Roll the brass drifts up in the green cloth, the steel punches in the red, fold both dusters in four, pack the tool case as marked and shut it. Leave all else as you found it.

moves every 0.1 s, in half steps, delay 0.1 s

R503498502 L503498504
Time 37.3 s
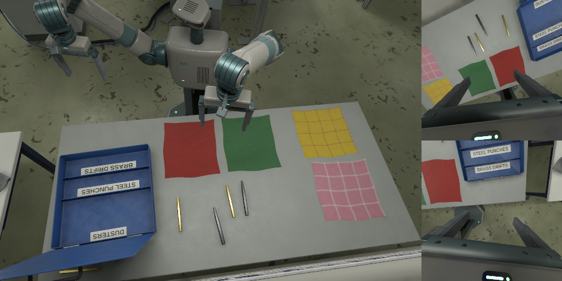C563 R390701412500600500401500511128e364669485 L517693356500600500401500510128e555667421

R503494502 L503496504
R503488502e500490496 L503488504e496492495
R503476504e500478496 L503478502e497480496
R503462504e500462496 L503462502e497466496
R503448504e502450497 L503450502e496454495
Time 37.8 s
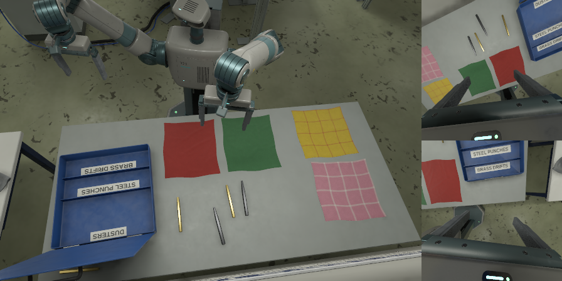C563 R390699412500600500401500510128e364667485 L517691356500600500401500510128e554664421

R503436504e505442496 L503436504e490448492
R503426502e507436492 L503428504e482444495
R503426502e507436492 L503428504e480442498
R502434501e504438493 L503434502e489444496
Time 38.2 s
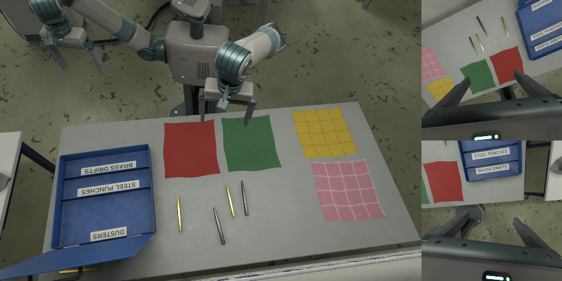C563 R390689412500600500401500511128e365657485 L517682356500600500401500510128e553655421

R502438501e500440496 L503438502e496444495
R502440501e500440496 L503440502e499444493
R503436502e500440496 L503438502e498442495
R503436502e500438496 L503438502e496442495
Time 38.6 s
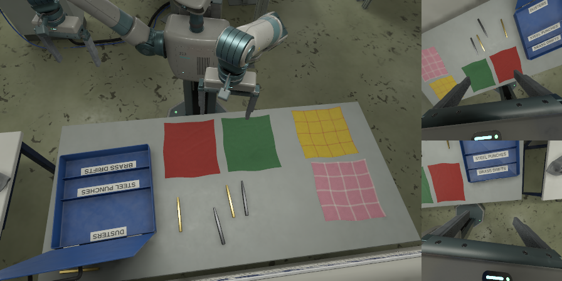C563 R390680412500600500401500510128e365648485 L517672356500600500401500510128e553646421

R503434504e502438497 L503436504e495440497
R503434504e502438497 L503436504e492440498
R503438504e500440496 L503438504e498444495
R503438504e500440496 L503440504e498444495
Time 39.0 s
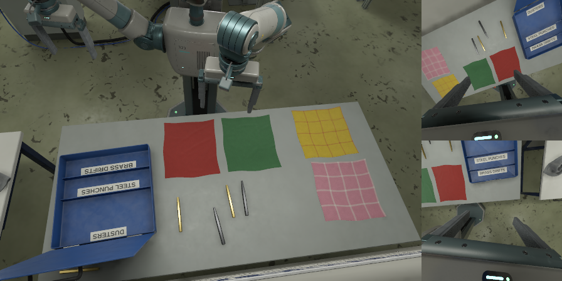C563 R390670412500600500401500511128e365639485 L517663356500600500401500510128e552637421

R503440502e500440496 L503440502e499444493
R503436502e503438495 L503438502e496442495
R503436502e503438495 L503436502e493442496
R503436502e503438495 L503436504e495442497
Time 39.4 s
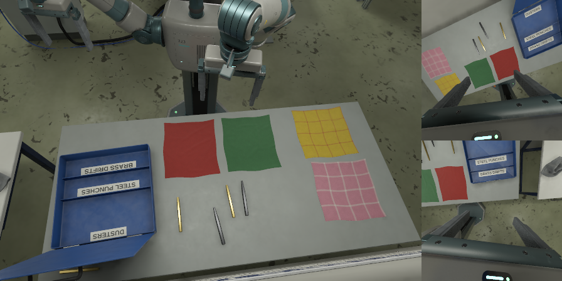C563 R390661412500600500401500511128e365630485 L517654356500600500401500510128e552628421

R503438504e500440496 L504438505e497442496
R503438504e500440496 L504440505e498444495
R503440504e500442496 L505442503e502446492
R503446502e497444496 L503448502e508446493
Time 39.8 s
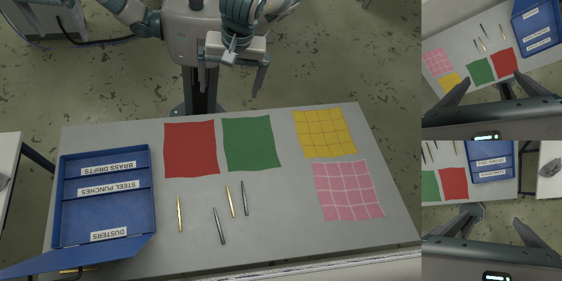C563 R390652412500600500401500511128e365621485 L517644356500600500401500510128e553618421

R503458502e495450497 L503458502e510452494
R503472502 L503472504e507466495
hold
hold
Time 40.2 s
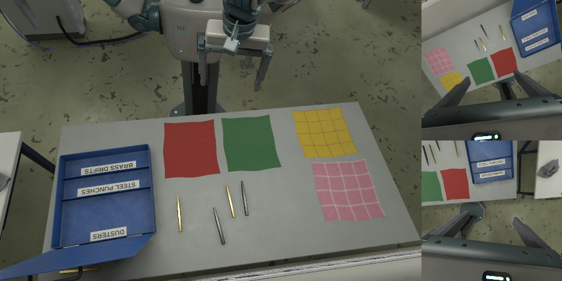C563 R390646412500600500401500510128e364614485 L518638356500600500401500510128e555612421

hold
hold
hold
L506520497500498500496
L510544490500496500488e533518482
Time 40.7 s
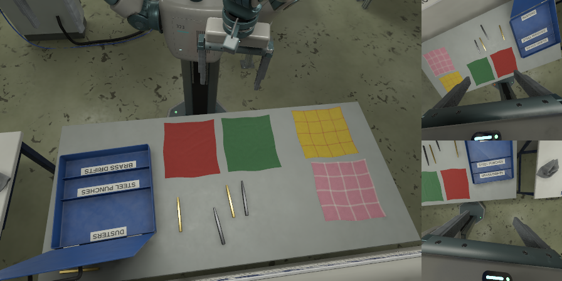C563 R390646412500600500401500511128e364614485 L517638356500600500401500510128e555612421

L514578478500494500500
L519602470499492502493
L520620463499490502500
L521628462499490502492
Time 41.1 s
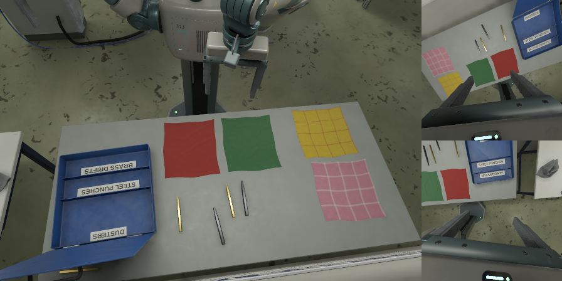C563 R390646412500600500401500511128e364614485 L519649352500600500400500507109e564615418

L521630462499490502500e558552457
L520630463500490500492e551554458
L520630463500488500500e544554458
L520630463500488500493e539556455
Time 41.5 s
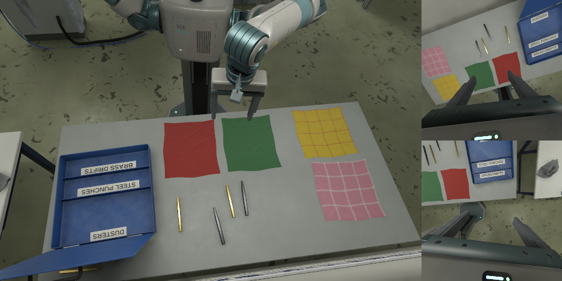C563 R390646412500600500401500511128e364614485 L522669346500600500400500502093e573623412

L521630462499488502500e536560456
L521630462499490502492
L520630461499490502500e533576450
L520630461500490500493
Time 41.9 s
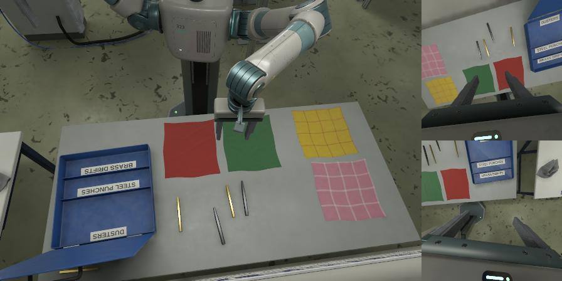C563 R390646412500600500401500511128e364614485 L525689340500600500400500496078e578632406

L520630461500490500500
L521632462500490500492
L521632462499488502500e511566460
L519632462499488502493
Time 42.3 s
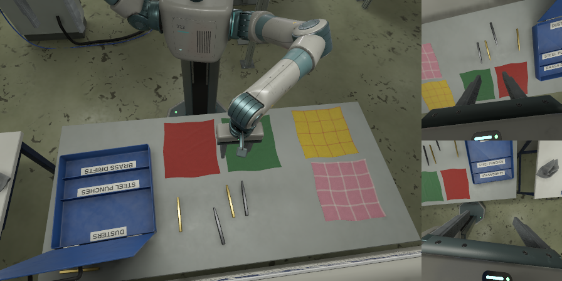C563 R390646412500600500401500510128e364614485 L527710333500600501400500490063e582643399

L521630462497488501500
L519630462498490499494
L518628464498490499500
L514624467500492500500
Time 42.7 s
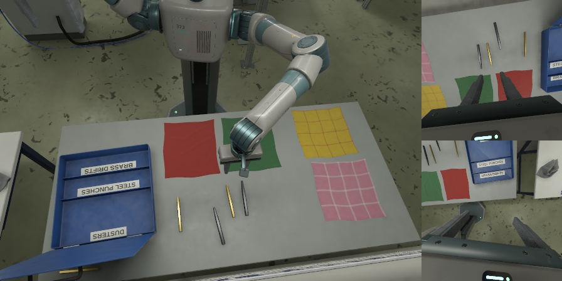C563 R390646412500600500401500511128e364614486 L530730327500600500401500484050e582653394

L511618472
L508612477499496502497
L504608481
L502606485e495582472
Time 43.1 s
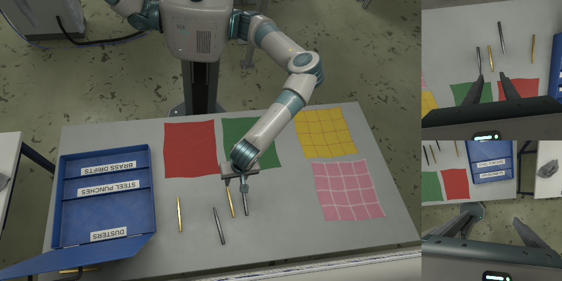C563 R390646412500600500401500511128e364614486 L532748323500600501402500481047e582664389

L500604484498500499500
L500602484
L499588486
L500570491
